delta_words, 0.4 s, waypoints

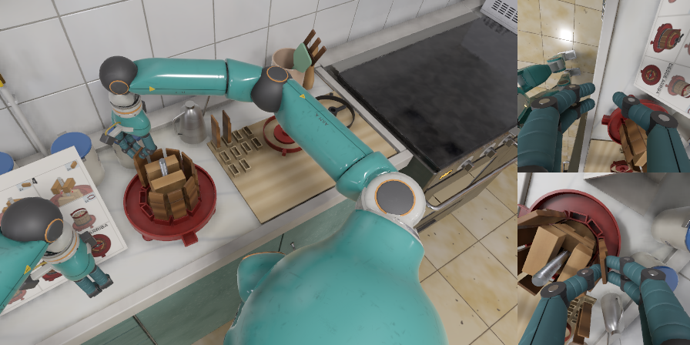R -246 718 566, -4 100 1, -90 -4 44, 2, tips 0 -9 145, 12 9 146, -12 10 146. L -269 702 259, 4 100 8, -64 -4 77, 22, tips 0 20 145, 12 -19 147, -12 -19 146. Base. Camera 924, 5 81 58, 100 -6 0

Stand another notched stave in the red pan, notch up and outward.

R down 10 near 1 tipaway 0 close 2t500524486i500480489m500481491 L right 0 open 1t500500500i500500500m500500500 B500500500
